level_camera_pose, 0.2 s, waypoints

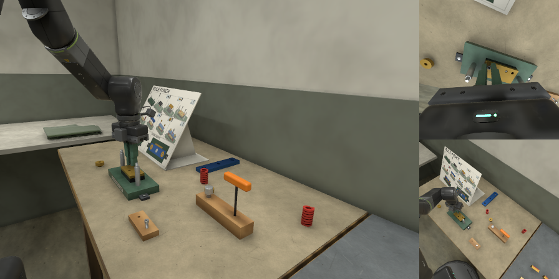R -240 283 715, 0 100 0, 86 0 -50, 9. Base. Camera 342, 1 28 96, 100 -2 0
R440571429500600500586500450009 B500500500

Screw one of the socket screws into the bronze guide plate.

R440571429500600500549500413000
